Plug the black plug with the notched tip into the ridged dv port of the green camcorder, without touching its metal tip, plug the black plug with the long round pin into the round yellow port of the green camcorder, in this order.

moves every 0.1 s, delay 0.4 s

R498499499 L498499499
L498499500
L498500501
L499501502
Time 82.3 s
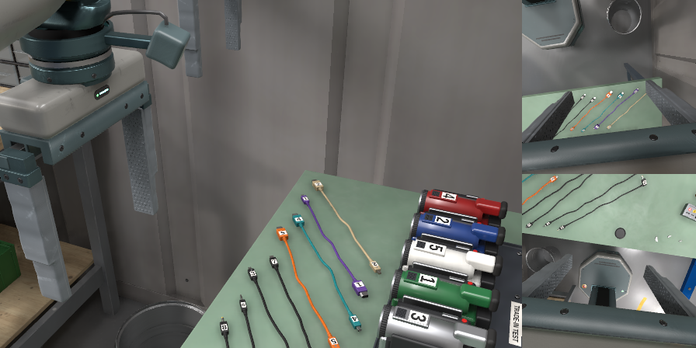C530 R463580355500600500461500408128e424529282 L481574468500600500539500592128e427507535

R499499500 L499503504499499500500
L499506506498499500500e498508504
L499509508498498501500e496511507
L499511510497498501500e496514507
L499514511497498501500e496517508
L499516511497499501500e496521509
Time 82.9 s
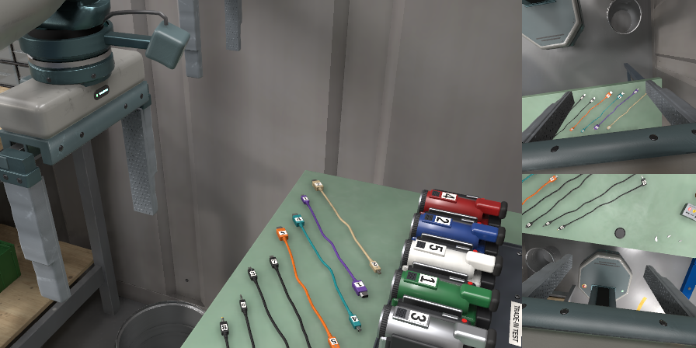C530 R463580355500600500461500408128e424529282 L481575469500600500539500592128e427508535

L499519511497499502500e497523509
L499523510496499502500e498527508
L499526508495499502500
L499529505495500502500
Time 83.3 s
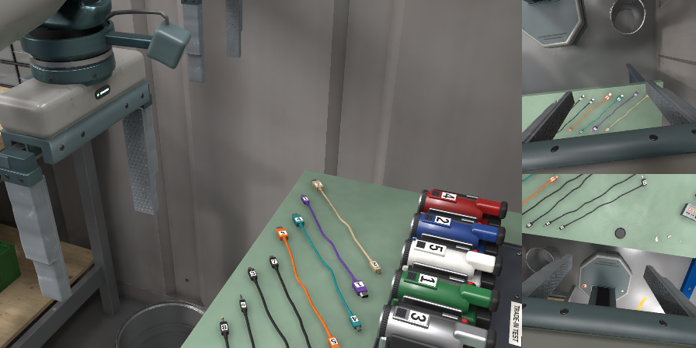C530 R463580356500600500461500408128e424529282 L481578472499600496537504593128e425513538

L499531502495501503500e504537505
L499534498495502503500e505539504
L500537494495503504500e510544501
L500538489495505503500e513546499
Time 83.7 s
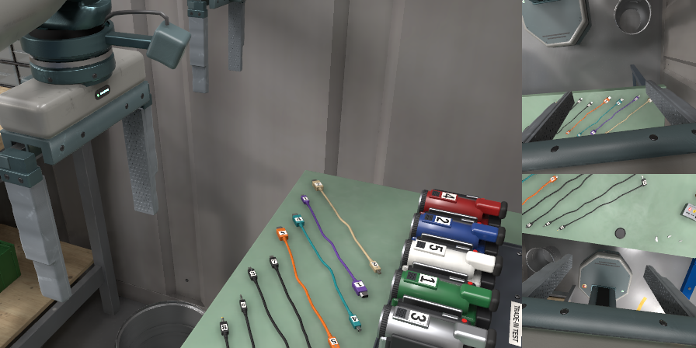C530 R463580355500600500461500408128e424529282 L482586476496600492535509593128e424522542

L500539484495506504500e515549495
L501538479495508503500e519549492
L502538474495509503500e523545488
L502537469496511502500e525544484
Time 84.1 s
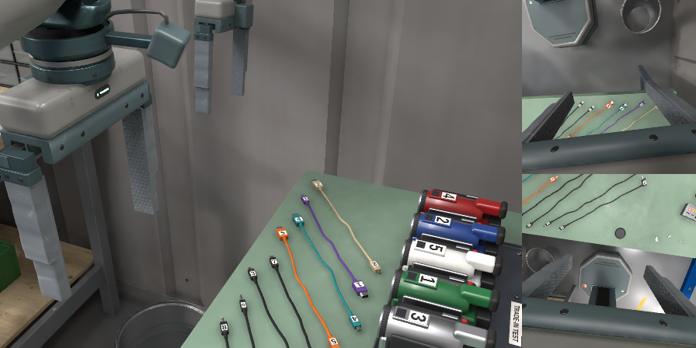C530 R463580355500600500461500408128e424529282 L482597476493599485536516592128e424533543

L503535464497512502500e530541479
L503533459498513502500e534537475
L504530458499514501500e535530473
L504527457499515500500e536525470
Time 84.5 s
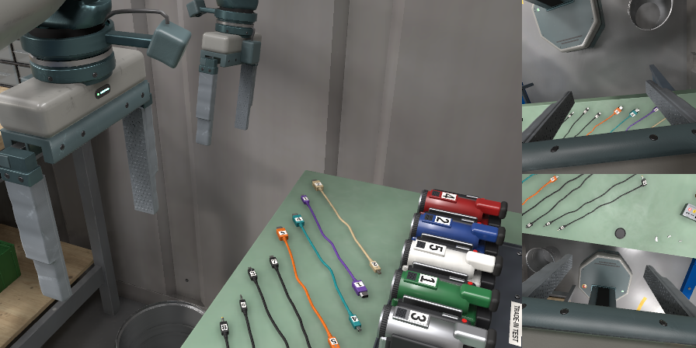C530 R463580356500600500461500408128e424529282 L483610470487597480543524587128e430548541

L505523457500516499500e537519468
L505520458501516499500e537515466
L506517459503517498500e538510464
L506514461504517497500e537505463
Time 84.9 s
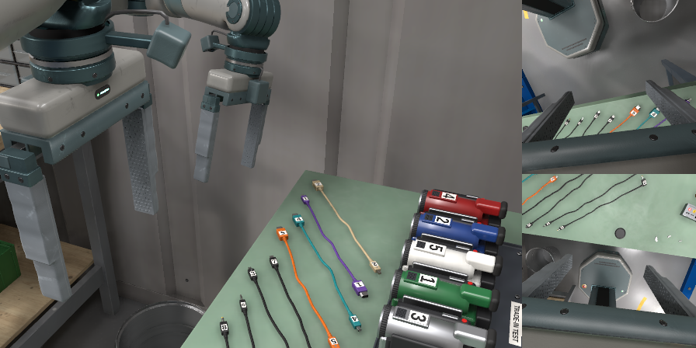C530 R463580355500600500461500408128e424529282 L484622458481596480554527580128e440560534

L507511463504517497500e536500463
L508508466505516496500e534496463
L509505470506515496500e532493464
L509503473506515495500e530489464
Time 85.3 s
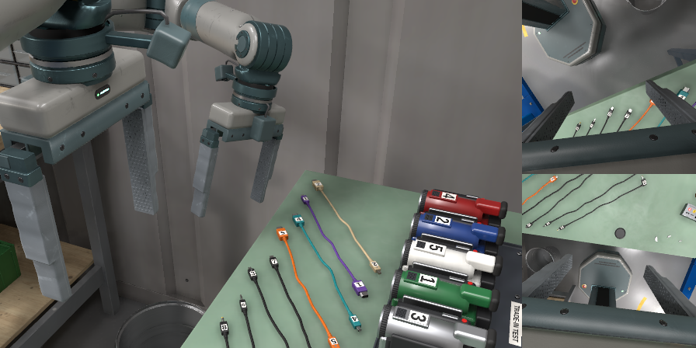C530 R463580355500600500461500408128e424529282 L486630444478596485568527568128e451565523

L509501477507514495500e527487466
L510499480507513495500e524487468
L510498483507512494500e522485469
L510497486506511495500e519485472
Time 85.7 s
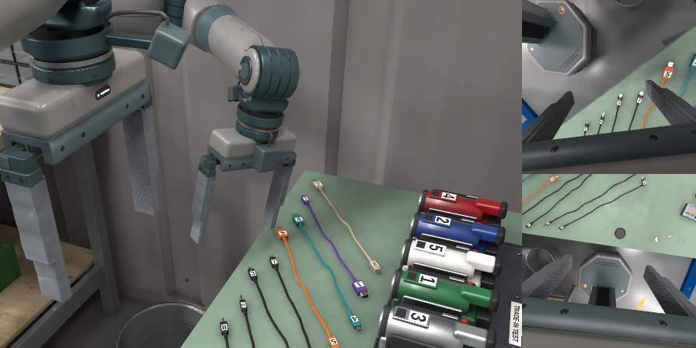C530 R463580355500600500461500408128e424529282 L489633432479598494581520555128e462565511

L509496488506510495500e516484476
L509495490506509495500e514487477
L508495493505507495500e512487479
L507495494505506496500e510490482
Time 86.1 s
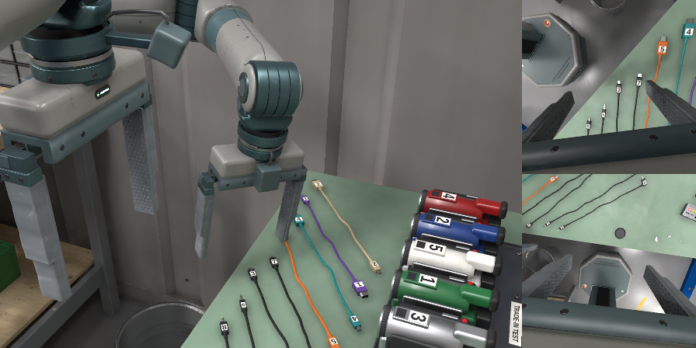C530 R463580355500600500461500408128e424529282 L492634425485599505589512543128e471560500

L506496496504505497500e508491485
L504496496e506492489
L502497498501502499500
hold
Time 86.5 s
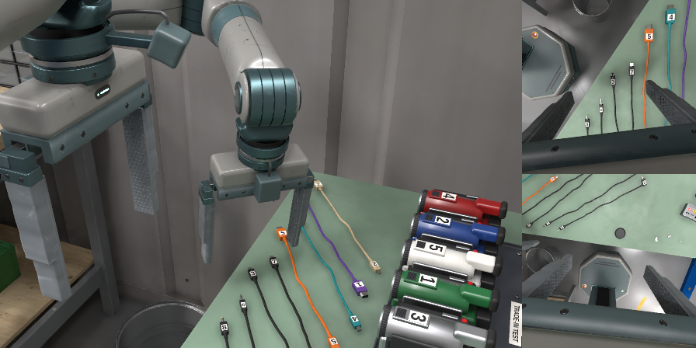C530 R463580355500600500461500408128e424529282 L495633421491599513594504534128e475555493

hold
hold
hold
hold
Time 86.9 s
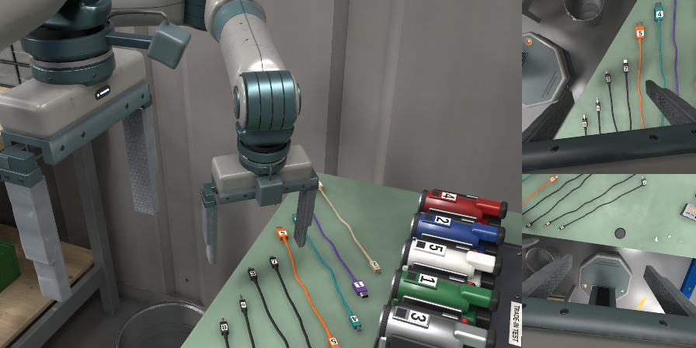C530 R463580355500600500461500408128e424529282 L498632420494599516595501530128e477552490

L497498499
hold
hold
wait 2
R503502500501499498460 L499501500501500500460
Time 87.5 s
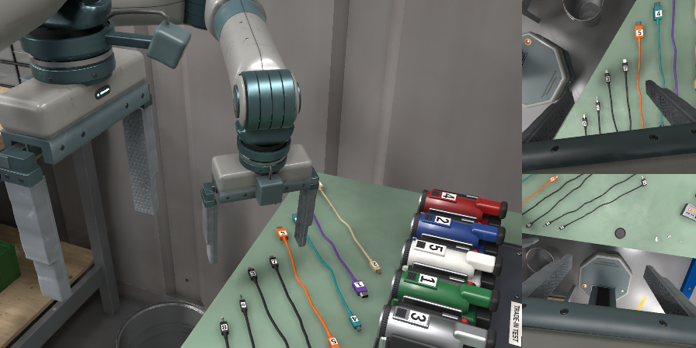C530 R463580355500600500461500408128e424529282 L497632420495599516596500529128e477552490

R508505501502498495460 L498503500501500500460
R518512504505497491460 L498508501500500500460
R527517506507495487460 L497512501500500500460
R536522509509493483460 L497517503500500500460
R540524510510492481470 L497521503500500499469
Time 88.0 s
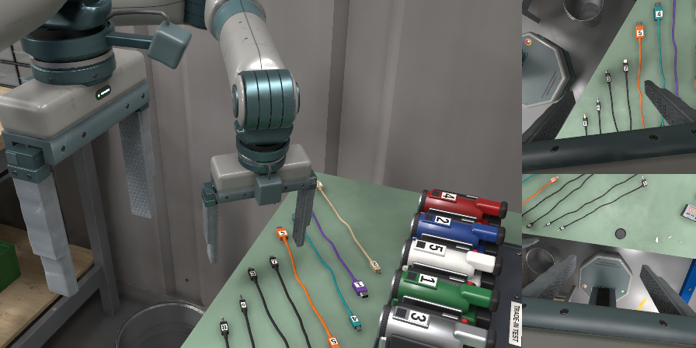C530 R464581356501600500462501408099e424529282 L497632420495598516596500529108e477552490

R543525510510492479500 L497523503
R544525510511492479500 L497524503
R544525510511492479500 L497522504
R543525510511492479500 L498520504
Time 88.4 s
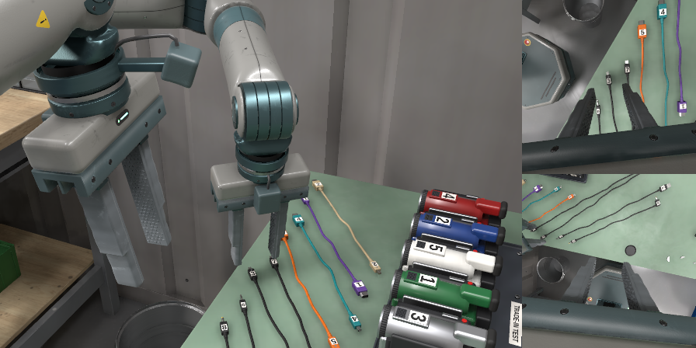C530 R473587358515599508468513406033e423535280 L497637421494598517596501529034e477554490

R541523510510493479500e489541489 L498516503
R537521509509493481500e490537492 L498512502
R528516507508495485500 L498507501
R519511505506496489500 L498504500500499500500
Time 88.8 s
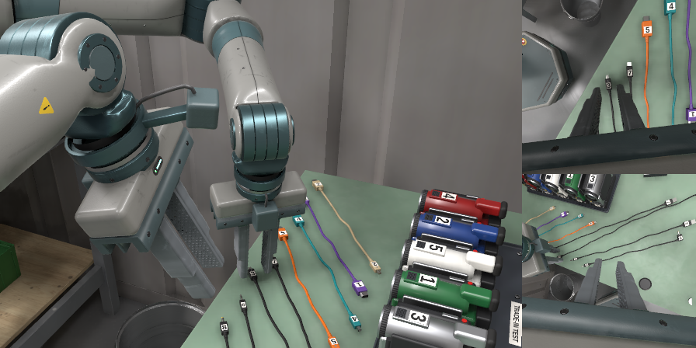C530 R488595361535591522481529406026e421547276 L496645422495599517596500529028e476558490

R510505503
hold
L499501500500500500500
hold
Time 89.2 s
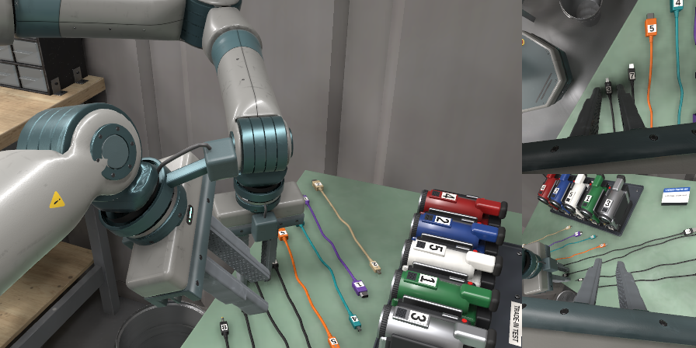C530 R500602364550580533495541409026e418559273 L496649423495599516596500529028e476560491

hold
hold
hold
R498499499
hold
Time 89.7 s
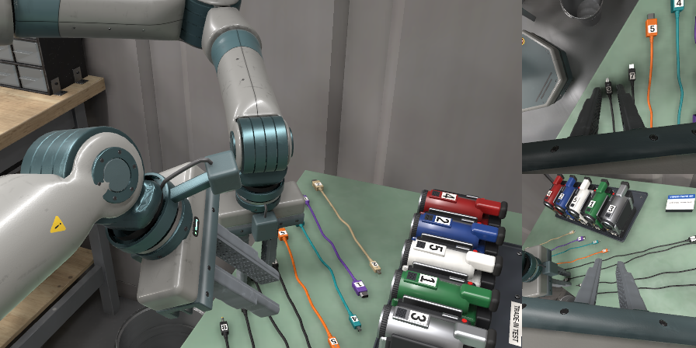C530 R502603364553577535498543410026e417563272 L496649423495599516595500530028e476560491

R498498499
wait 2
L499500499498500499500
L499500499496500499500
L500500498492500497500
L500499497489500496500
L500499496488500496500
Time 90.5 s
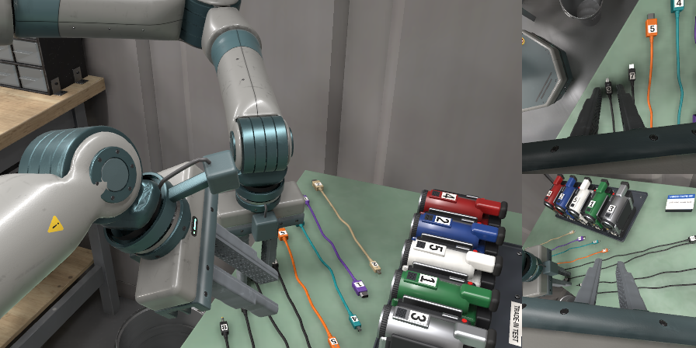C530 R502603364553577535498543410026e417562272 L496649423495599516595500530028e476560491

L500499496490500497500
L499499497494500498500
hold
hold
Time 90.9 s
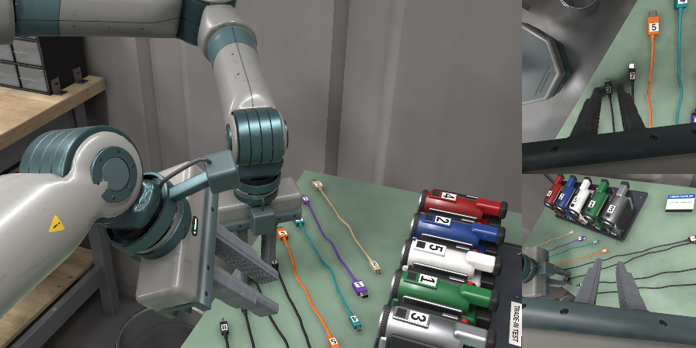C530 R502603364553577535498543410026e417562272 L496649423498600507595500530028e473560495

hold
hold
hold
L499499501
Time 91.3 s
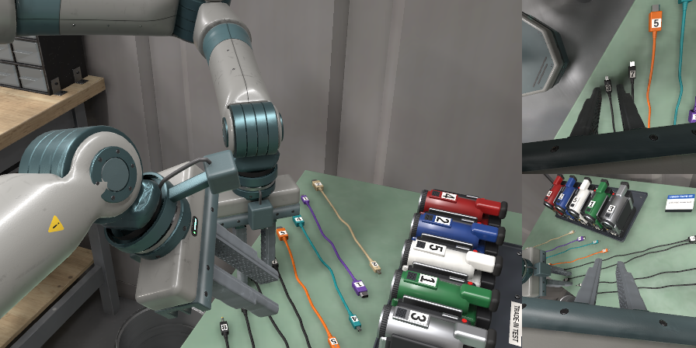C530 R502603364553577535498543410026e417562272 L497649422500600500595500530028e471561500

hold
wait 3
L499499500500500500472
hold
hold
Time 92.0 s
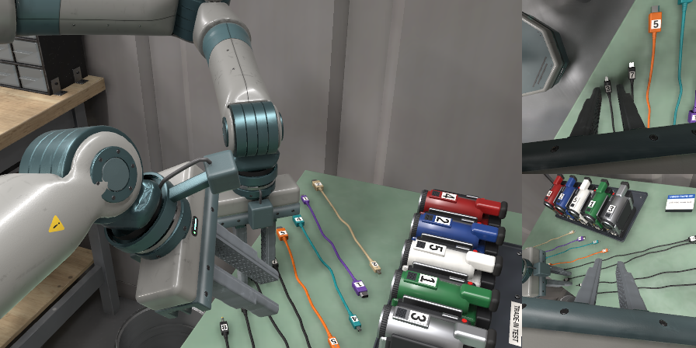C530 R502603364553577535498543410026e417562272 L497649422500600500595500530028e471561500

hold
L498497499
R498499500502500500500 L498493499
R498499501504499501500 L499485499499501499500
R497499502508498503500 L499475499498502498500
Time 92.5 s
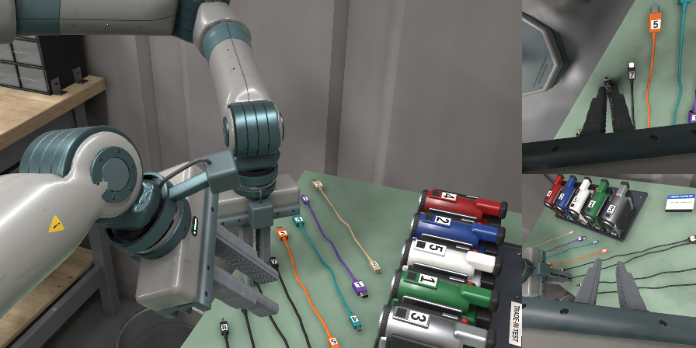C530 R502603364553577535498543410026e417562272 L497649422500600500595500530010e470561500

R497499503511498505500 L499468498497504497500
R496499504514497506500 L499465496496505496500e496484510
R496498506516497506500 L499467493494508495500
R496499506517497507500 L500471489491510493500
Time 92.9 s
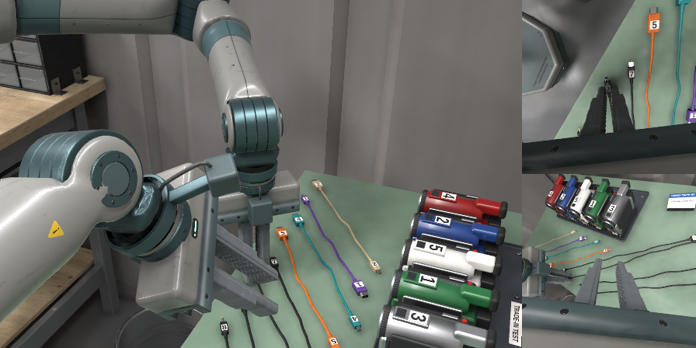C530 R502603365552577537498545411026e416563272 L497647422500600500596500530010e470560501

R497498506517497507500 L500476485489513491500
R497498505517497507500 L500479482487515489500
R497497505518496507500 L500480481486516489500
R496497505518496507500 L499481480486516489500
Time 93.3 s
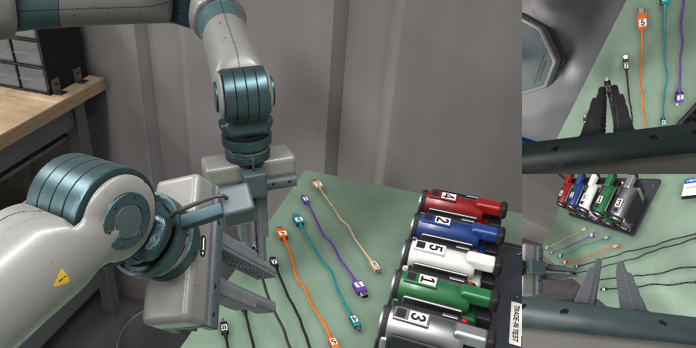C530 R501603366546573551498558419026e414567270 L497636421505600494597497523010e469555505

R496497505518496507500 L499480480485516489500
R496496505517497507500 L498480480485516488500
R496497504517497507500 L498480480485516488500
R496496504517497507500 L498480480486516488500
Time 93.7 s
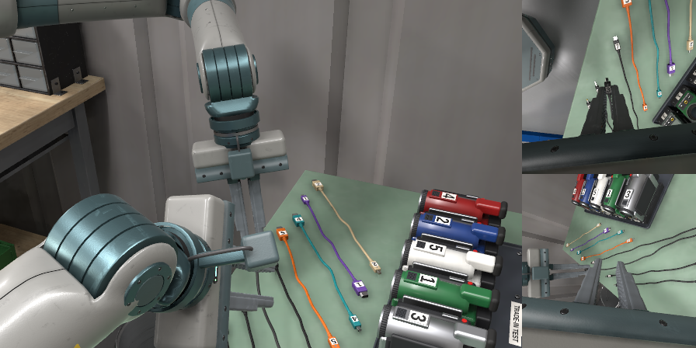C530 R500603368538565566495573431026e411574269 L497629415514597478599488508010e465554510

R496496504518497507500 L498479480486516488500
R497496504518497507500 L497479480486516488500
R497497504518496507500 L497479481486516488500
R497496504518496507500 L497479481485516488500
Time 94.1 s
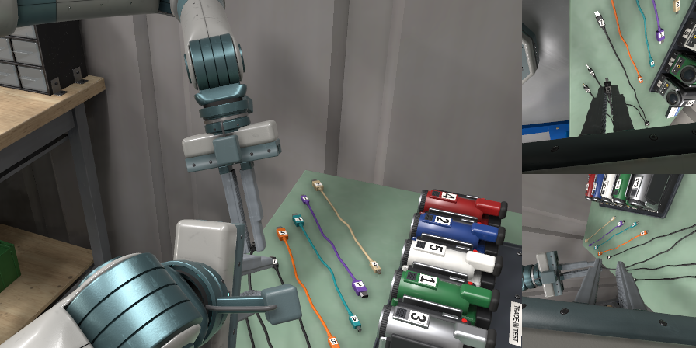C530 R499602370530553579491584447026e409582271 L497623409520589459597475493010e460554517

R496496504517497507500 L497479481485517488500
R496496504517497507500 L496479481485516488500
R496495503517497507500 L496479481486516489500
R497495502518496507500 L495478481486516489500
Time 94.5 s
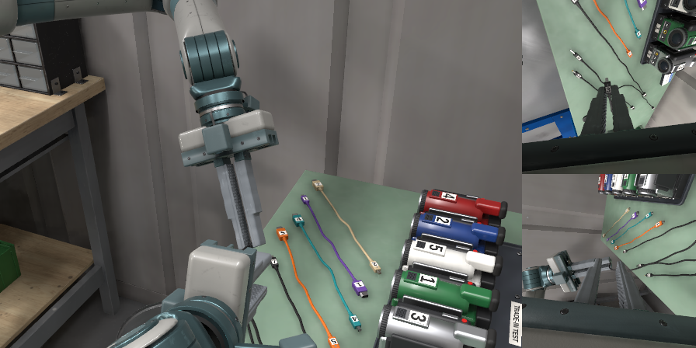C530 R499601371523538590486592464026e407590275 L496617402522579442590460481010e456554521

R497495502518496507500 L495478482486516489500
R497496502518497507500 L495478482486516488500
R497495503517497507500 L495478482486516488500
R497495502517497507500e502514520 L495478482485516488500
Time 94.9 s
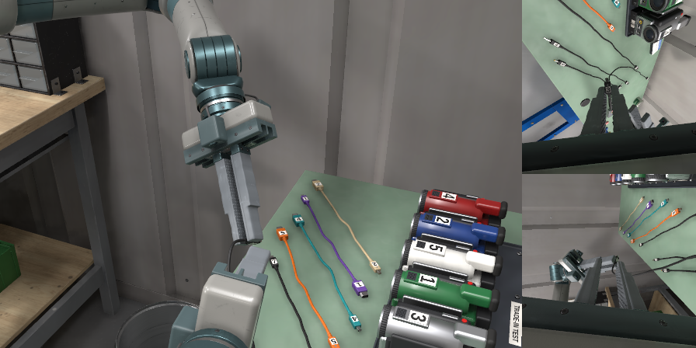C530 R498600373517521596479596482026e407598280 L495610396519565426579445472010e452554524

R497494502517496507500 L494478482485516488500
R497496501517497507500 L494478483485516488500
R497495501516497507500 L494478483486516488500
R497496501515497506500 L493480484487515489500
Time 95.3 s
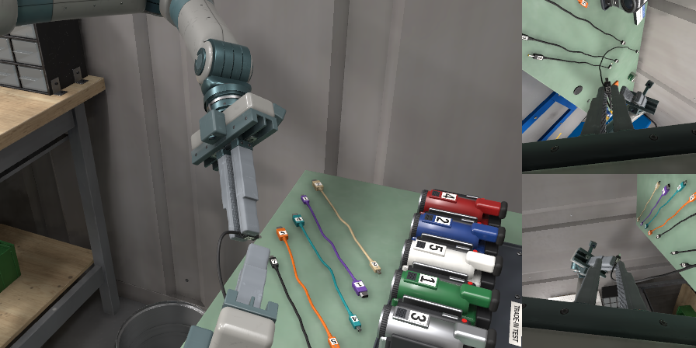C530 R498599373512503599472596501026e406605287 L494603391511550414566432469010e451556525

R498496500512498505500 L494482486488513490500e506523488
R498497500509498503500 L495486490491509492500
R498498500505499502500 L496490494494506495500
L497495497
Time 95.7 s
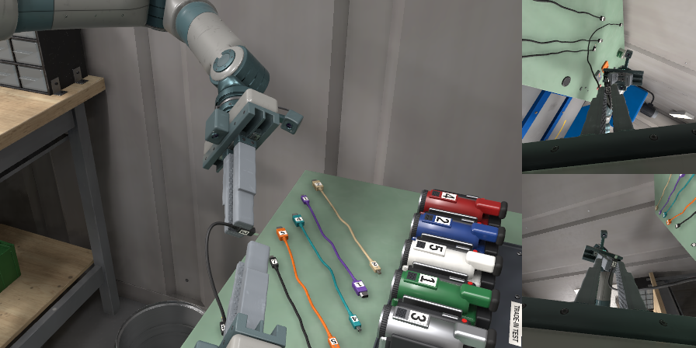C530 R497598374509485598464592518026e407609293 L493597385500535406551419470010e452562523

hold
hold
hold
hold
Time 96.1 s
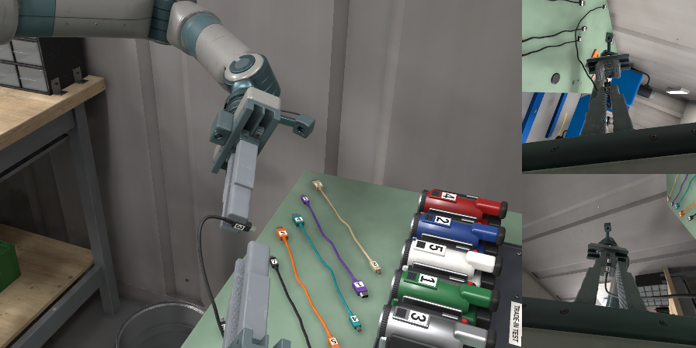C530 R497597374508475597460588526026e407612298 L492593382493526404541413474010e453568521

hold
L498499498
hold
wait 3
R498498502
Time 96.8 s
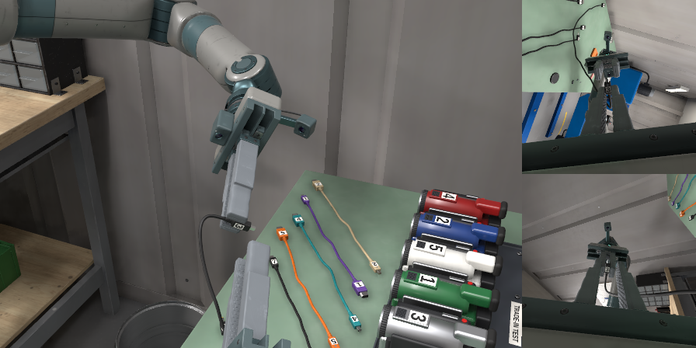C530 R497597374508475597460588526026e407612298 L491592382492525404540412474010e453569520

R498496506
R499495513
R499493518
R499493521
R498493520
R499494515
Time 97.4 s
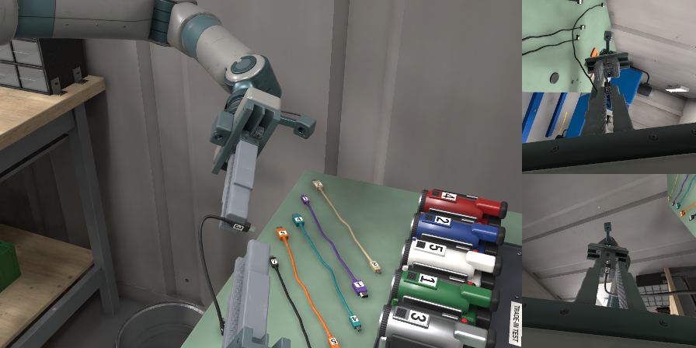C530 R497597375508475597460588526026e407612298 L491592382492525404540412474010e453569520

R498496509
R499497504 L499499499
hold
hold
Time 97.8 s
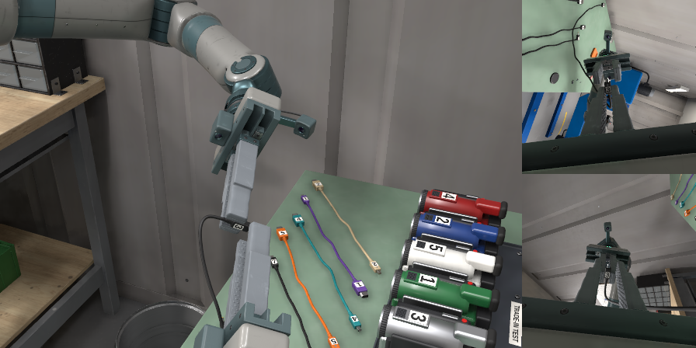C530 R497595381508475597460588526026e408612301 L491592382492525404540412474010e453569520

hold
R498499499500500500474
hold
hold
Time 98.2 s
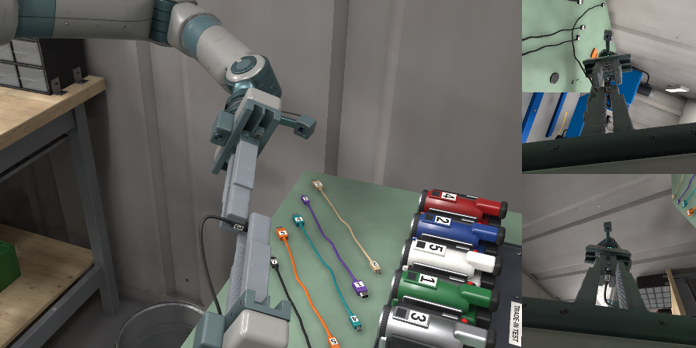C530 R498595384508475597460588526026e408612302 L492592382492525404540412474010e453569520

hold
hold
hold
hold
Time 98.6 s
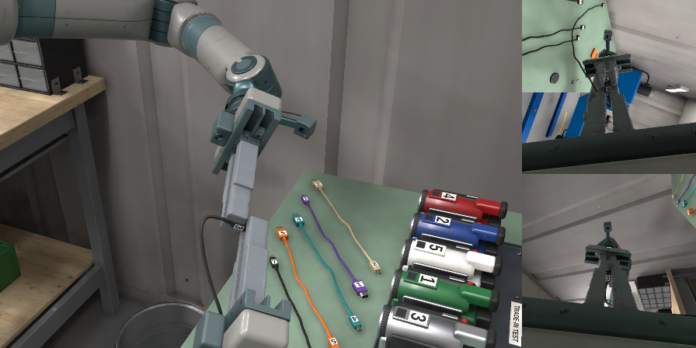C530 R498595384508475597460588526010e408612302 L492592382492525404540412474010e453569520

hold
R498498499
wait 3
L498499500500500500517
hold
hold
R498499499 L499499499
L499499501
L499498505
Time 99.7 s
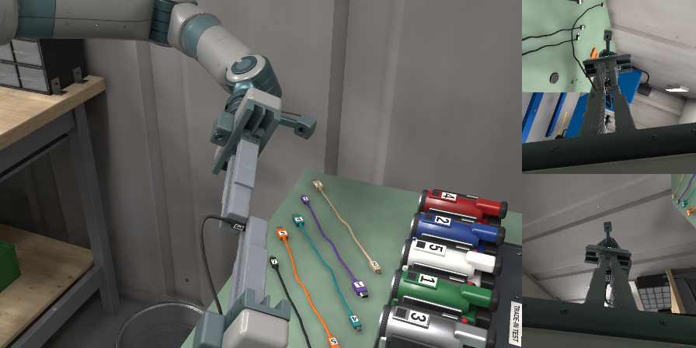C530 R497594384508475597460588526010e408612302 L491592382492525403541412474027e453569520

L499496512
L499493520501500499500
L500492523503500498500
L500493522505500496500
R499499499 L500495514509501493500
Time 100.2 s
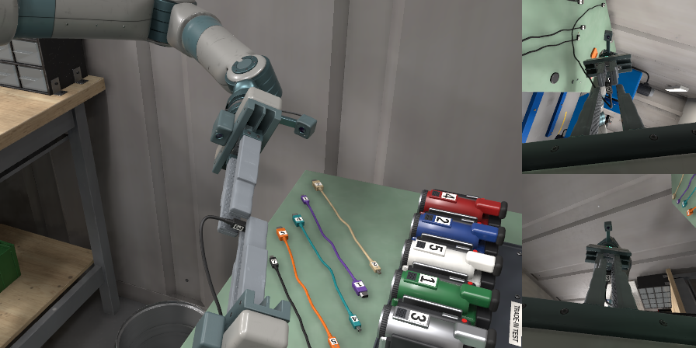C530 R497595384508475597460588526010e408613302 L492592383492525403541412474027e453569520

R501501498499500501500 L500498504514501490500
R504505497496501502500 L500500496517501488500
R509510494491501503500 L500502492519500487500
R515516492486501504500 L500502491520500487500e519479486
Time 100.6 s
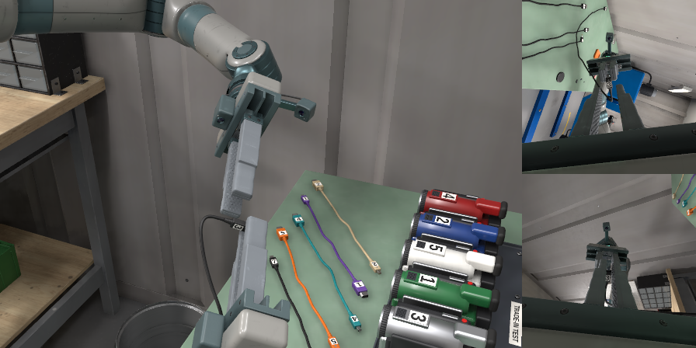C530 R497594384508475597460588526010e408613302 L492591390493529404538412471027e450566525

R519521490482501506500 L500501492520500487500
R522523488480502506500e520467489 L501501492520500486500
R522524488480502506500e519465490 L502501493520500486500
R518520489483502505500e518470494 L501501492520500486500
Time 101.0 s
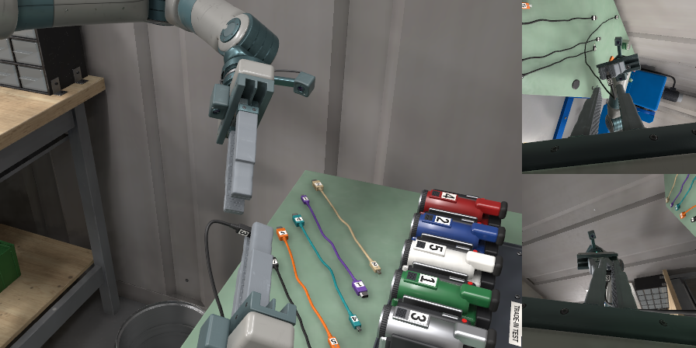C530 R500597383509481598458588521010e409611301 L492591389497546411526415455027e452560524

R513514491487501504500 L502500492520500486500
R507509493492501503500 L502500492520500486500
L502499492520500486500
L501499493520500486500
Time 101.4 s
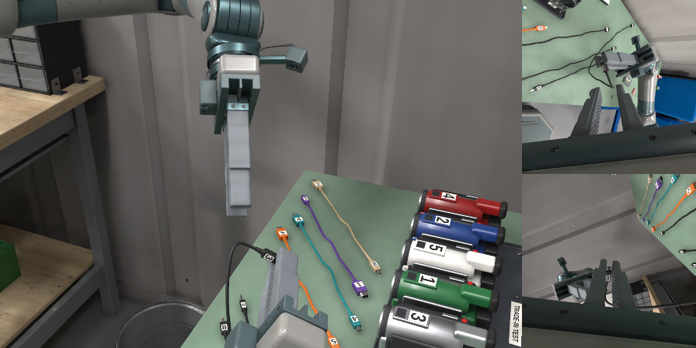C530 R507605379511502599452587503010e414602297 L493592387506565424513424436027e458554518

L501498493520500486500
L502498493520500486500
L502498493520500486500
L502497493520500486500
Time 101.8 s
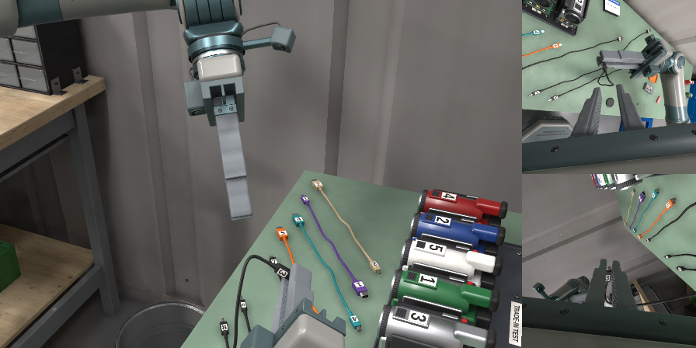C530 R510608377512512599448586496010e418596296 L494592384517578440502439421027e466549509

L502497493520500486500
L503497493519499487500
L504500494518499488500e517484453
L505505494515500490500e513489461
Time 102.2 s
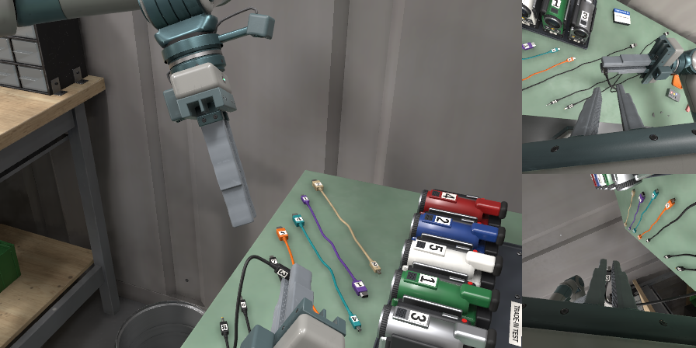C530 R510608377512512599448586496010e418596296 L495592382530586458493458409027e474545496

L508511494511500493500
L508515495507500496500
L507513496
L504509498
